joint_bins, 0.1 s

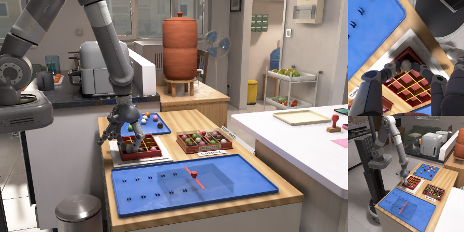R joints 9 27 -3 136 -11 16 -130, 426 -97 60, 4 -7 -100, -50 86 -8, 27, tips 0 -25 177, 30 125 157, 0 25 177, -30 125 157. Torso joints 808. Base. Camera -8 -1214 535, 47 83 -29, 87 -50 -1

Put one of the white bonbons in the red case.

128 128 128 128 128 128 128 42 128 122 129 128 128 128 128 131 129 128 128 128 128 128 128 128
